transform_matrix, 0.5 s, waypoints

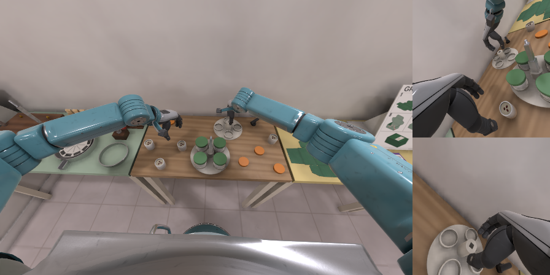R 645 -102 865, 0 -1 -100, 100 0 0, 49, tips 15 15 124, 21 78 125, 5 79 125. L 507 157 913, 0 0 -100, -91 42 0, 63, tips 15 -8 124, 21 -86 125, 4 -86 125. Base. Head 2 53. Camera 136 3 1372, 60 2 -80, 4 -100 0
right matrix: 0.003 1.000 0.003 0.645 1.000 -0.003 -0.006 -0.102 -0.006 0.003 -1.000 0.865; gripper: 0.049; thumb: 0.015 0.015 0.124; index: 0.021 0.078 0.125; middle: 0.005 0.079 0.125
left matrix: -0.423 -0.906 -0.002 0.507 -0.906 0.423 0.001 0.157 -0.001 0.002 -1.000 0.913; gripper: 0.063; thumb: 0.015 -0.008 0.124; index: 0.021 -0.086 0.125; middle: 0.004 -0.086 0.125
base: 0.000 0.000 0.000
head: 0.037 0.929

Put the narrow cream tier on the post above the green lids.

right matrix: 0.004 1.000 0.004 0.645 1.000 -0.004 -0.005 -0.100 -0.005 0.004 -1.000 0.854; thumb: 0.016 0.014 0.125; index: 0.021 0.079 0.125
left matrix: -0.423 -0.906 -0.002 0.507 -0.906 0.423 0.001 0.157 0.000 0.002 -1.000 0.913
base: 0.000 0.001 0.000
